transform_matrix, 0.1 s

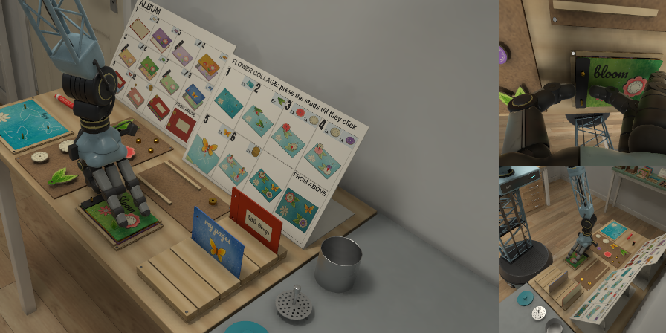R 725 42 847, -1 -8 -100, -15 -99 8, 21, tips 0 -24 158, 30 119 162, 0 21 160, -30 124 157. Base. Camera 110 -757 1666, 67 45 -59, 61 -79 10
matrix: 0.989 -0.147 -0.012 0.725 -0.147 -0.986 -0.077 0.042 -0.001 0.078 -0.997 0.847; gripper: 0.021; thumb: 0.000 -0.024 0.158; index: 0.030 0.119 0.162; middle: 0.000 0.021 0.160; ring: -0.030 0.124 0.157
base: 0.000 0.000 0.000

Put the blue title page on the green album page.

matrix: 0.989 -0.147 -0.012 0.725 -0.147 -0.986 -0.077 0.042 -0.001 0.078 -0.997 0.849; gripper: 0.023; index: 0.030 0.122 0.159; middle: 0.000 0.023 0.160
